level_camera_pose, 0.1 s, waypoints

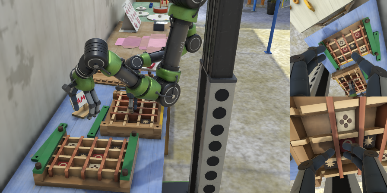R -60 823 1414, 0 100 7, 13 -7 99, 18, tips 0 -18 145, 12 17 146, -12 18 147. L -208 564 955, -3 100 -2, -78 -1 62, 59, tips 0 39 146, 12 -38 147, -12 -38 147. Base. Camera 914, 0 47 88, 100 -1 0
R485706604500600507513493599018t500500500i500500500m500500500 L448641489497600498422499562059t500500500i500500500m500500500 B500500500

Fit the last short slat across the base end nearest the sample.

R470701617502600506538494592018 L448641489497600498422499562060i500499500m500499500 B500501500
